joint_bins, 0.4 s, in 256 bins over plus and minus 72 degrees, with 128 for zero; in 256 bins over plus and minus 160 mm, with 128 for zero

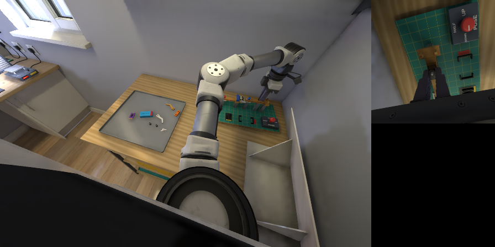R joints -14 100 94 65 80 91 34, 844 -208 120, 0 0 -100, -100 -8 0, 11. Torso joints 640. Base. Head 18 54. Camera 236 24 573, 56 18 -81, 31 -95 0

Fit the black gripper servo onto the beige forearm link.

127 131 126 129 126 131 127 0 128 128 128 128 128 128
